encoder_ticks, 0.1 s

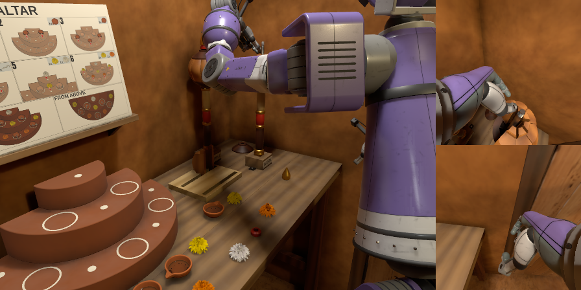R joints 63 50 -80 124 4 -94 140, 435 -183 69, 34 22 -91, 54 -84 0, 30, tips 16 16 107, 16 78 108, 6 43 74, -10 40 66. L joints 99 28 -25 70 66 -89 40, 652 158 446, -7 -65 -76, -99 -2 11, 9, tips 18 -30 124, 15 -64 125, 6 -44 74, -10 -40 66. Torso joints 442. Base. Camera -549 451 562, 92 -11 -37, -12 -99 -2
2762,2616,1140,3464,2094,981,3644,30,16,16,107,16,78,108,6,43,74,-10,40,66,3170,2368,1768,2840,2802,1036,2497,9,18,-30,124,15,-64,125,6,-44,74,-10,-40,66,442,0,0,2048

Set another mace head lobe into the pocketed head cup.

2763,2616,1140,3463,2095,981,3643,30,16,16,107,16,78,108,6,43,74,-10,40,66,3172,2368,1767,2836,2801,1035,2495,13,13,-26,124,15,-68,125,6,-44,74,-10,-41,65,442,0,0,2048
